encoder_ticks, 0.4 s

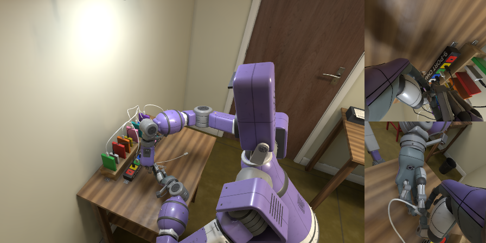R joints 100 21 -73 79 88 -84 -56, 523 -25 122, 10 -27 -96, -32 90 -28, 9, tips 19 30 107, 20 62 108, 7 45 63, -11 43 55. L joints 71 39 -82 121 -11 -46 -107, 502 -27 127, 80 -55 23, -14 20 97, 3, tips 15 -38 124, 23 -56 125, 6 -55 125, -10 -42 56. Torso joints 401. Base. Camera 179 590 1049, 24 -71 -66, -92 -38 8
3190,2288,1215,2941,3051,1090,1416,9,19,30,107,20,62,108,7,45,63,-11,43,55,2853,2495,1114,3419,1924,1530,831,3,15,-38,124,23,-56,125,6,-55,125,-10,-42,56,401,0,0,2048

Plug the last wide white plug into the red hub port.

3190,2289,1215,2941,3051,1090,1416,15,17,26,106,17,68,108,7,44,73,-10,40,64,2853,2495,1114,3419,1924,1530,831,0,17,-57,116,21,-46,121,5,-47,120,-10,-42,56,401,0,0,2048
